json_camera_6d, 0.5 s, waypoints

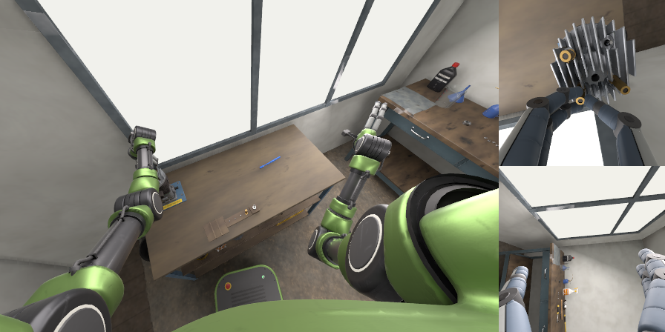R 488 -179 725, 46 -73 51, 0 -57 -82, 126, tips 0 -87 139, 12 86 140, -12 85 140. L -506 4 916, 0 54 84, -99 10 -6, 0, tips 0 11 145, 12 -7 145, -12 -4 145. Base. Camera 1028, 0 -57 -82
{"right": {"position": [0.488, -0.179, 0.725], "rotation": [-0.888, -0.377, 0.262, -0.001, -0.569, -0.822], "gripper": 0.126, "thumb": [0.000, -0.087, 0.139], "index": [0.012, 0.086, 0.140], "middle": [-0.012, 0.085, 0.140]}, "left": {"position": [-0.506, 0.004, 0.916], "rotation": [0.117, 0.837, -0.535, -0.993, 0.098, -0.063], "gripper": 0.000, "thumb": [0.000, 0.011, 0.145], "index": [0.012, -0.007, 0.145], "middle": [-0.012, -0.004, 0.145]}, "base": [0.000, 0.000, 0.000]}

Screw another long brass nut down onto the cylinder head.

{"right": {"position": [0.489, -0.179, 0.724], "rotation": [-0.888, -0.379, 0.261, 0.001, -0.569, -0.822], "gripper": 0.126, "thumb": [0.000, -0.087, 0.139], "index": [0.012, 0.087, 0.139], "middle": [-0.012, 0.086, 0.139]}, "left": {"position": [-0.505, 0.000, 0.913], "rotation": [-0.773, 0.511, -0.376, -0.634, -0.610, 0.475], "gripper": 0.000, "thumb": [0.000, -0.004, 0.138], "index": [0.012, 0.001, 0.142], "middle": [-0.012, 0.005, 0.141]}, "base": [0.000, 0.000, 0.000]}
